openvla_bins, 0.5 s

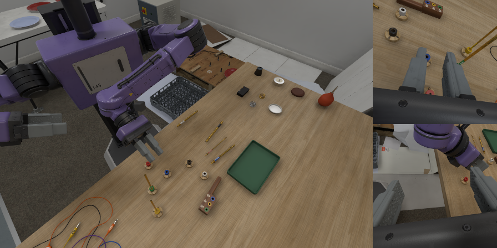R -346 -2 482, 76 -7 64, 63 26 -73, 94. L -98 95 547, 63 77 -1, -59 48 -65, 26. Camera 572, 0 -61 -79

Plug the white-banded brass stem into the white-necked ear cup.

128 128 128 128 128 128 255 148 102 156 132 55 128 78
